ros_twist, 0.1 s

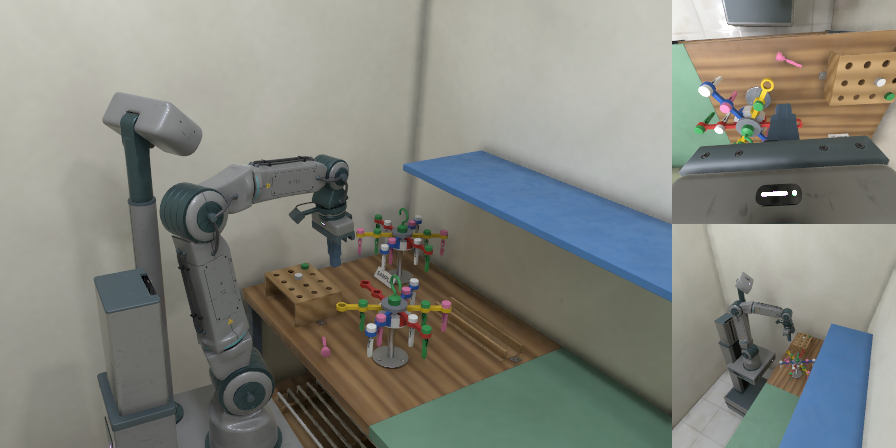R 346 143 252, 11 1 -99, -10 100 0, 0. Base. Camera -287 -1035 934, 43 81 -40, 89 -46 3

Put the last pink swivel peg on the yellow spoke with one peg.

twist: {linear: {x: 0.000, y: -0.001, z: -0.010}, angular: {x: 0.03, y: -0.01, z: -0.12}}
gripper: {position: 0.000}
cmd_vel: {linear: {x: 0.000, y: 0.000}, angular: {z: 0.00}}
